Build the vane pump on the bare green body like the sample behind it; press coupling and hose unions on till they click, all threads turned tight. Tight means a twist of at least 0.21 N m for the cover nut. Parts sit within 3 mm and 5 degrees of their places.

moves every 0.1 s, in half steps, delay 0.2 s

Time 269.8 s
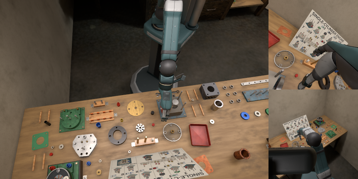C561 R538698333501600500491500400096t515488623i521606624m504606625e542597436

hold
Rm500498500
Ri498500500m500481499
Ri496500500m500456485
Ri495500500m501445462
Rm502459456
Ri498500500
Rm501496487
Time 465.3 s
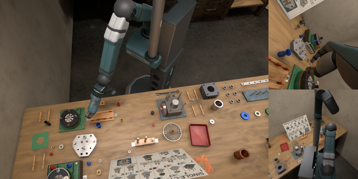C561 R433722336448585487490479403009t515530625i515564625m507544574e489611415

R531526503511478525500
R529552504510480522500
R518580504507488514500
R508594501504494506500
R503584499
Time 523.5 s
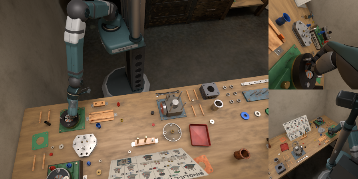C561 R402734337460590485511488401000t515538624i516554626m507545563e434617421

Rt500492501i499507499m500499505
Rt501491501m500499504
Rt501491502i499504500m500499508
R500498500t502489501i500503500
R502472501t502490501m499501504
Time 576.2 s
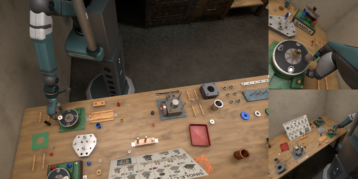C561 R383731340499600498476497403020t515523624i514574626m506543574e399606418

hold
Ri502493499
hold
Ri502495499
hold
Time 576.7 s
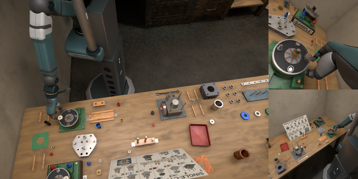C561 R383731340499600498476498403018t515523624i515569625m506543574e398606418

R502498496i501495500
R494498469
R487498444i501496500
R501500454500498500500i500501500
R519500482500496500500i499504500
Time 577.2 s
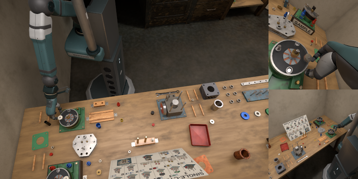C561 R382731336499600498476498403016t515523624i516565625m506543574e398609416

R528498495500496500500i499505500
R527500492500496500500t505502500
R524500485500496500500t507504500
R522500486500496500500t508508500
R523500517498496499500t507511499
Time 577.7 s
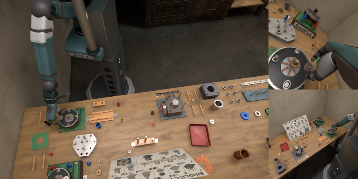C561 R385731332500600498479498402025t510517624i515570625m506543574e400610415

R520498548t504512499
R502498545500502500500t500504499
R482498521500504500500t498499500
R473502506500506500500t497497500
R472502509i499497500
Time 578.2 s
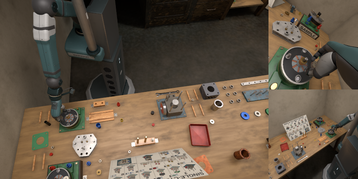C561 R390731337500600498481498402016t518526624i516571625m506543574e402607417

R474502519502506501500i499495500
R475502517i499492499
R474502484502504501500i500490499
R475500452i501490499
R495500456500500500500i500497500
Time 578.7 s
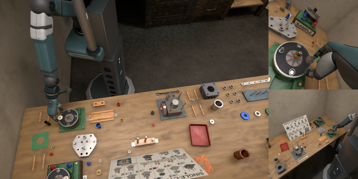C561 R384731339499600498477498403022t516523624i514576626m506543574e399607418

R517500481500496500500i500501500
R528498495i500503500
R527498492498496499500
R524500486500496500500t506504500
R521500487500496500500t507508500
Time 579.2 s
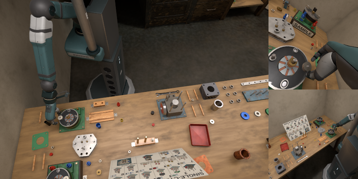C561 R384731332500600498478498402022t510519624i515570625m506543574e399610415

R523500517498496499500t507511500
R523498547t504512499
R503498543500500500500t501505499
R482498521500504500500t498499500
R473502506500506500500t497497500
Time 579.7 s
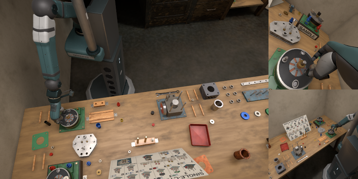C561 R390731337500600498481498402017t518526624i515571625m506543574e402607417

R472502509500506500500i499496500
R473502517502506501500t499498500
R475502517i500492499
R474502484502504501500i501490498
R477500453i501490498
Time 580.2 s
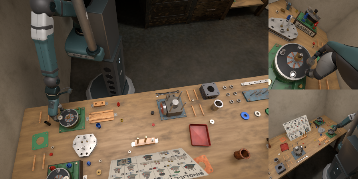C561 R384731339499600498477498403022t515523624i514577626m506543574e399607418

R497500457500500500500i500497500
R517500481500496500500i500501501
R527498494i500503501
R525498493500496500500t504503500
R524500486500496500500t506505500
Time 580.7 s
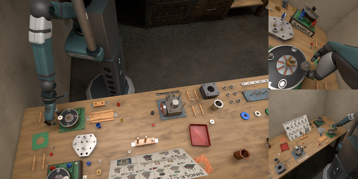C561 R383731332500600499477498403021t511521624i515569625m506543574e399610415

R524500486498496499500t507508500
R524498515497496501500t507511500
R521498546t504512499
R502498545500502500500t500504499
R482500521500504500500t498499500
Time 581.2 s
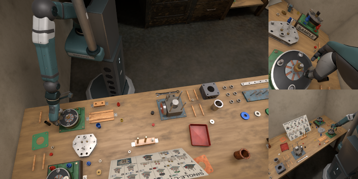C561 R390731333499600498481498402019t517523625i516571626m506543574e402608416

R473502506500506500500t497497500
R472502509t498497500
R475500517503506499500i499495499
R478502521i499492499
R486502516500504500500i500489498
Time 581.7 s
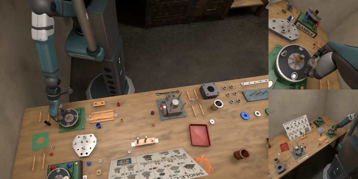C561 R386731338499600497478497402022t515523624i516577626m506543574e400607418

R494500508500502500500i501489498
Ri501490498
Ri501492499
R499500497
R491500472
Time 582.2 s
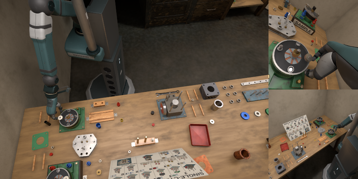C561 R383731340500600498476498403020t515523624i514571625m506543574e399606418

R484500447
R499500454500498500500i501500500
R520500480500496500500i500504501
R528498495500494500500i500505501
R527498494
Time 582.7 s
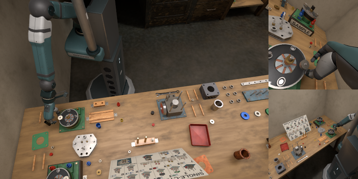C561 R382731332500600499476499403019t513521624i516566624m506543574e399610415

R524500486498496499500t507505500
R524500486498496499500t508508500
R524498515498496499500t509511500
R521498546t506512499
R502498545500500500500t501505499
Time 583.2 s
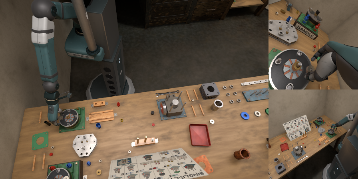C561 R388731331500600498480498402026t514516625i516570625m506543574e401610414

R482498521500504500500t497499500
R473502506500506500500
R470502509500506500500i498498500
R470500518500506500500t499498500
R475500522t500495500i499496499
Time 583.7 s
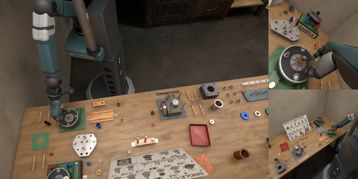C561 R388731337499600498479498402019t516525624i516574626m506543574e401607417

R478502514501500503500
R480500506501494507500i500495499
R491500496501486512500i500498500
R504500491500478515500t499500500i500501500
R513500490500474520500
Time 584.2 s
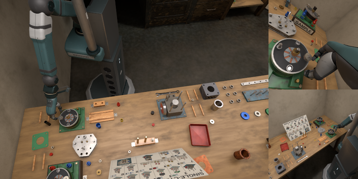C561 R381731340496600498480497402024t516520624i515573625m506543574e398607418

R513500490500474520500
R513500490500474520500
R514500489500474520500
R516500489498474519500
R513500490499476517500
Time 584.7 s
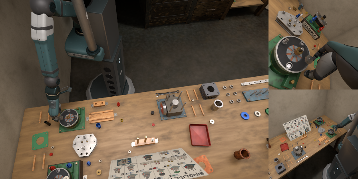C561 R383731337479598495504496400024t515520624i515574625m506543574e400608417

R510500493500482515500
R507500494500486511500
hold
R503500499499498502500
hold
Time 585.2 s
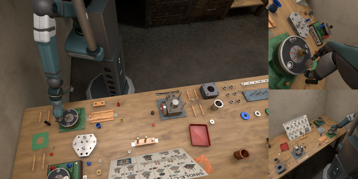C561 R386731335468594490522497403024t515520624i515574625m506543574e402608416

hold
Rt500505500i500495500
hold
R500498500t500505500i500495500
Rt500504500i500495500
Rt500504500i500495500
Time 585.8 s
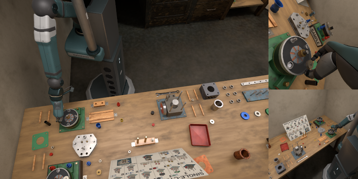C561 R386731335467594489522497403019t515523624i515571625m506543574e402608416

Rt500504500i500495500
Rt500504500i500499500
Rt500506498i501493498m500500499
Rt502519494i503480494m500500497
Rt503530488i505469487
R500500500502504496500t504532486i506468485m500500497
R500500500502512490500t504533486i505468485m500500497
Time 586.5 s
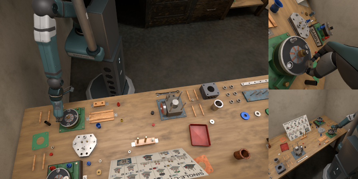C561 R386731335467594489522497403011t515529624i515565625m506543572e402608416

R500500500504520482500i504468485m500500497
R498498499503526477500t505530488i504471487m500500497
R500498500502528477500t506533486i505468485m500500497
R500498500500530476500m500500497
R499500502500530476500m500500497
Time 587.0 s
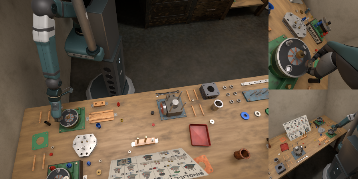C561 R385731335479598496506497400009t513529624i517564625m506543568e401608416

R499500502497530477500t510532486m500500497
R499500502497530477500
R498500504497532477500
R498500504495532476500t514532487m500501499
R498500504493530477500t516532487
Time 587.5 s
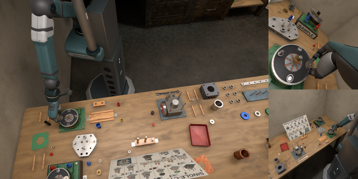C561 R386731335497600497481496402008t508530623i517564625m506543564e400608416

R498500504491528481500
R498500504494522484500t520531487m500501500
R501502503496514489500
R501502503498508495500
Rt523531486
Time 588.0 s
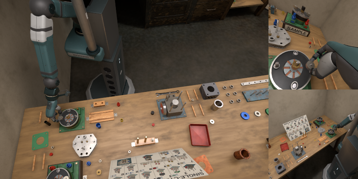C561 R386731335515598489456497410007t505532622i518564625m506545563e399608416

hold
hold
R501500503497506497500t525529488i503471487
R501500503496510494500t524528489i502472488
R501502503497510492500t524527489i503473489
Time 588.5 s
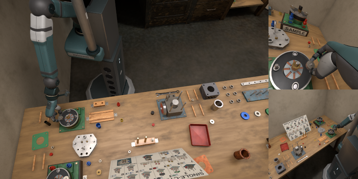C561 R386731335517598487453497412007t505533622i517564625m506545563e399608417

R501502503497510492500t524526489i503474489
R501502503495510491500t523525490
R504502500494510493500t511523492i505473489
R505500498494510493500t509522492
R507500499496508494500
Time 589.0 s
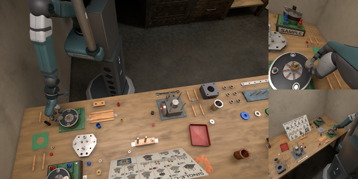C561 R385731336521596482445497416006t507533622i516564625m506545563e398608417

R507500499497504497500
R507500499499502497500
hold
hold
R502500501500500500500t513520493i503474489
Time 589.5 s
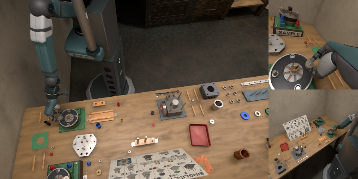C561 R385731336524595480441497419005t505535621i517564625m506545563e398608417

hold
hold
hold
R502500501500500500500
hold
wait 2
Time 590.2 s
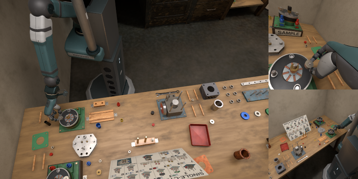C561 R384731336524595480441497419004t507535622i517563625m506545563e398608417

Rt510518494i502477491
Rt505509498i501489497
Rt500499500i501500500
Rt500498500i501502500
Rt501496500i501504500
Rt504489501i501508500m500499503
Rt508487502i500509500m500500506
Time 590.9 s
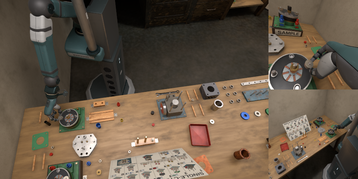C561 R384731336524595480441497419007t506533622i516566625m506545563e398608417

Rt509487502i498505500m500500506
Rt508490502i498500500m500500506
Rt504496501m500499505
Rt500502500i500499500m500499504
Rm500500502
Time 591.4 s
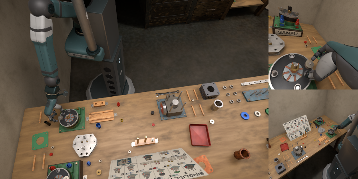C561 R385732336524595480441497419027t517516624i515573625m506544572e398608417

Rt498503500m500500501
Rt499502500m500500501
R503498499500494504500
R508500497502486510500
R509500495504480515500
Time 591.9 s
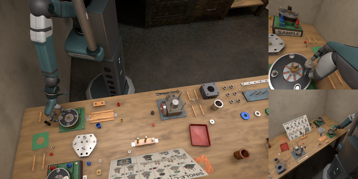C561 R385731336523595480442497418023t515520624i515573625m506543574e398608417

R506500496507476518500
R503500497508474521500
R501500498508474521500
R501498498506474520500
R503498499506474520500
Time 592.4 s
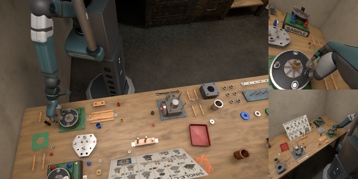C561 R386731335510599490462494408022t516521624i515573625m506543574e399608416

R503498499506472520500
R503500497506472520500
R503500499506472520500
R504500500505474519500
R504498500502474521500
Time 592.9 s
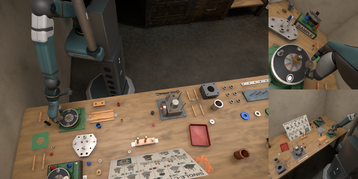C561 R385731335492600496488495401022t515521624i515573625m506543574e400608416

R504500500502472521500
R504500502501474522500
R504500502499474522500
R504500502498478519500
R504502502498482514500
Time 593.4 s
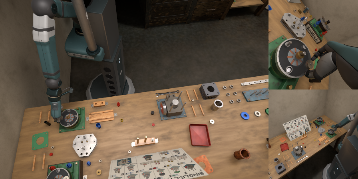C561 R386731335476597494511496401022t515521624i515573625m506543574e401608416

R502500501498490510500
hold
hold
R502500501500500500500
hold
hold
